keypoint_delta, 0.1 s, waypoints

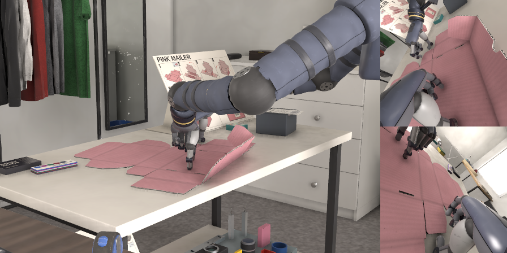R -7 408 1689, -28 96 -3, -79 -25 -57, 28, tips 16 17 107, 16 77 108, 7 43 74, -10 40 66, -22 39 59. L 3 396 1441, -1 100 1, -7 1 -100, 47, tips 15 -3 124, 15 -86 125, 6 -44 73, -10 -41 65, -21 -39 59. Base. Camera 413, 0 21 98, 100 0 0

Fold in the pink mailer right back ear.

R494507494500501499500501499t500500500i499500500m500500500r500500499l500500498 L500519499501497497501501488t500497501i500498500m500500499r500500499l500500500 B500500500
